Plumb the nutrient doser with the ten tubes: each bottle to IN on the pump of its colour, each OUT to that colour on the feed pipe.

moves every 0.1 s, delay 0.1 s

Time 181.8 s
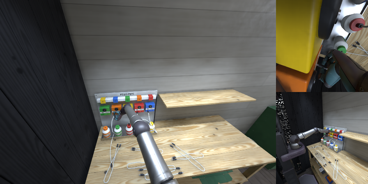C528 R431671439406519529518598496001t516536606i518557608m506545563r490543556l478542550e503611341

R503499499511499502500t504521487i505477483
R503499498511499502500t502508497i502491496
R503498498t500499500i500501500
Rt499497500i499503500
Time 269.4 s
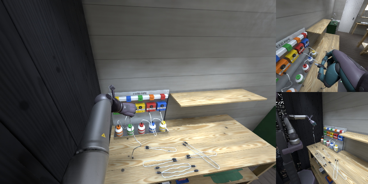C528 R485598367493585552599500513001t518535606i519557609m507545562r490544555l478542550e479555247

R519499500 B500513500
R517499500 B500512500
R516499501 B500511500
R516499501 B500511500
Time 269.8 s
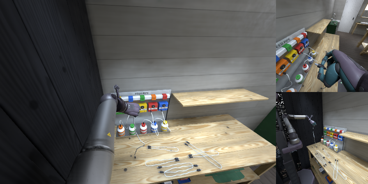C528 R490598368493585552599500513001t518535606i519557609m507545562r490544555l478542550e481554247

R514500501 B500510500
R512500501 B500508500
R510500500 B500506500
R510499500 B500505499
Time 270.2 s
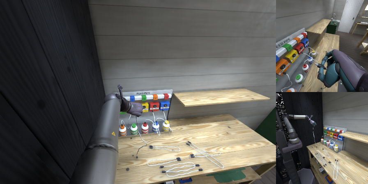C528 R494598368493585552599500513001t518535606i519557609m507545562r490544555l478542550e482553248

R508499500 B500504500
R506499500 B500503500
hold
hold
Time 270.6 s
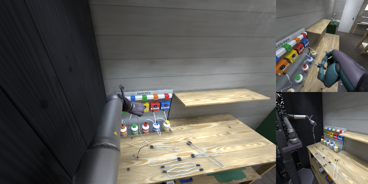C528 R496598368493585552599500513001t518535606i519557609m507545562r490544555l478542550e483552248

hold
hold
hold
hold
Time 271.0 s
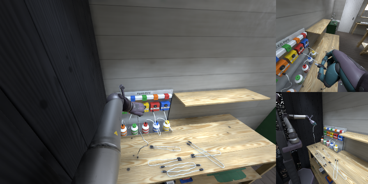C528 R497598368493585552599500512001t518535606i519557609m507545562r490544555l478542550e482552248

R491509508499500506500
R480517518498500513500
R469519533498500519500
R464515543498500521500t502517490i503482487r500499500l501500501
